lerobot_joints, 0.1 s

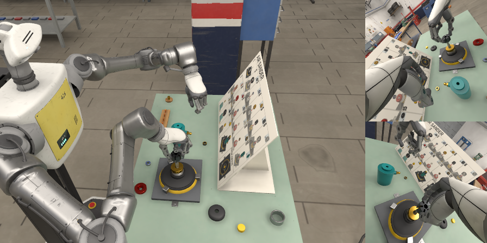R joints 68 44 -61 136 50 -87 69, 526 -15 153, 0 -1 -100, 86 52 0, 31, tips 15 27 134, 26 74 135, 7 75 135, -11 47 60. L joints 43 59 -21 126 83 -82 5, 571 219 173, 0 0 -100, -54 84 0, 14, tips 16 -29 122, 18 -72 124, 7 -47 80, -11 -43 72. Torso joints 717. Base. Camera 676 -686 910, -13 74 -66, 99 13 -4
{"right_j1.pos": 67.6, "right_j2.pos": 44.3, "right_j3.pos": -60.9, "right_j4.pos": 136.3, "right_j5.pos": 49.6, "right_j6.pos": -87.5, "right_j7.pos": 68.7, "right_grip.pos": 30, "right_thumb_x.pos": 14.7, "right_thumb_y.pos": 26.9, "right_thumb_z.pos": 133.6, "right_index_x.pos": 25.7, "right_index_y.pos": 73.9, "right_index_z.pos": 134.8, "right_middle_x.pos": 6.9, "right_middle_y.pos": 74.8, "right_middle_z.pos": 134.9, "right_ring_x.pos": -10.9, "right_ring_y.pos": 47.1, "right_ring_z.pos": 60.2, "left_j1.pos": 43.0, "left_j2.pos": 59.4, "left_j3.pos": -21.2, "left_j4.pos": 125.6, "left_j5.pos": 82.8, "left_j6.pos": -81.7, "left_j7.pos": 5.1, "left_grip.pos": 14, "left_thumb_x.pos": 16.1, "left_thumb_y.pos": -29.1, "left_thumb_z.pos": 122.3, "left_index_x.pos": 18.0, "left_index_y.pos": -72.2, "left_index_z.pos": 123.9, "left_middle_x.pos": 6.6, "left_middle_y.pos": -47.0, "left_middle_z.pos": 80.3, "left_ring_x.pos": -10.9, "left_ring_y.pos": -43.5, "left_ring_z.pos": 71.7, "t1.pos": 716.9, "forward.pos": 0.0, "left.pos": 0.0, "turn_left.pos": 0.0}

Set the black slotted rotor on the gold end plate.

{"right_j1.pos": 67.1, "right_j2.pos": 44.2, "right_j3.pos": -61.4, "right_j4.pos": 136.3, "right_j5.pos": 48.7, "right_j6.pos": -87.3, "right_j7.pos": 68.7, "right_grip.pos": 16, "right_thumb_x.pos": 13.7, "right_thumb_y.pos": 39.0, "right_thumb_z.pos": 130.5, "right_index_x.pos": 24.4, "right_index_y.pos": 68.7, "right_index_z.pos": 134.1, "right_middle_x.pos": 6.6, "right_middle_y.pos": 68.6, "right_middle_z.pos": 133.1, "right_ring_x.pos": -10.9, "right_ring_y.pos": 47.2, "right_ring_z.pos": 60.2, "left_j1.pos": 42.9, "left_j2.pos": 59.4, "left_j3.pos": -21.2, "left_j4.pos": 125.6, "left_j5.pos": 82.8, "left_j6.pos": -81.7, "left_j7.pos": 5.1, "left_grip.pos": 13, "left_thumb_x.pos": 16.1, "left_thumb_y.pos": -29.6, "left_thumb_z.pos": 121.9, "left_index_x.pos": 18.0, "left_index_y.pos": -71.8, "left_index_z.pos": 123.7, "left_middle_x.pos": 6.6, "left_middle_y.pos": -47.0, "left_middle_z.pos": 80.5, "left_ring_x.pos": -10.9, "left_ring_y.pos": -43.5, "left_ring_z.pos": 71.8, "t1.pos": 716.9, "forward.pos": 0.0, "left.pos": 0.0, "turn_left.pos": 0.0}
